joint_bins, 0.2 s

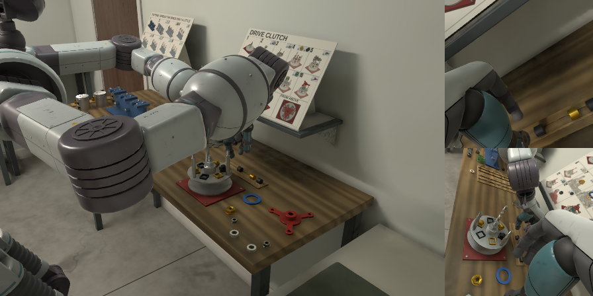R joints 3 93 26 110 119 -68 -43, 559 -453 277, 0 0 -100, 49 87 0, 54, tips 22 21 153, 34 95 155, 9 95 154. L joints 111 8 -104 92 49 -78 97, 739 -194 88, 5 1 -100, -100 -6 -5, 8, tips 21 -38 153, 23 -79 155, 8 -54 93. Torso joints 492. Base. Camera -63 -1185 702, 54 73 -42, 80 -60 0

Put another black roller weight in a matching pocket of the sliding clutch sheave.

128 128 128 128 128 128 128 117 128 128 128 128 128 128 128 128 128 123 125 127 120 124 132 126 19 128 128 128 128 128 128 128 128 128 128 128 128 128
